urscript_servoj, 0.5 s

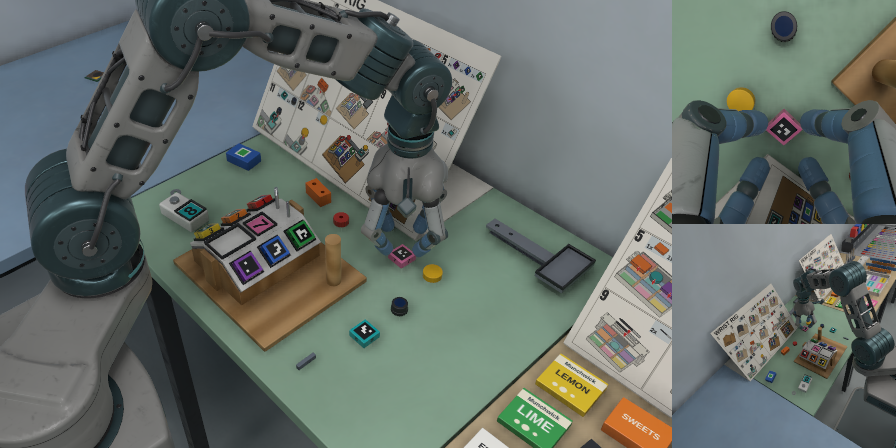R joints -36 56 29 96 0 55 -107, 582 -44 53, 0 0 -100, 6 100 0, 47, tips 0 -33 157, 33 0 158, 0 33 158, -33 0 158. Torso joints 575. Base. Camera 16 -527 747, 49 55 -67, 74 -67 -1
servoj([-0.6334, 0.9839, 0.5009, 1.6823, 0.0004, 0.9546, -1.8643])
rq_move(180)
set_thumb([0.000, -0.033, 0.157])
set_index([0.033, 0.000, 0.158])
set_middle([0.000, 0.033, 0.158])
set_ring([-0.033, 0.000, 0.158])
set_torso([0.575])
set_base([0.000, 0.000, 0.0000])

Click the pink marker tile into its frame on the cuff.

servoj([-0.6735, 1.0273, 0.5743, 1.6604, 0.0079, 0.9138, -1.8640])
rq_move(195)
set_thumb([0.000, -0.031, 0.158])
set_index([0.030, 0.000, 0.158])
set_middle([0.000, 0.030, 0.158])
set_ring([-0.030, 0.000, 0.158])
set_base([0.000, 0.000, 0.0005])
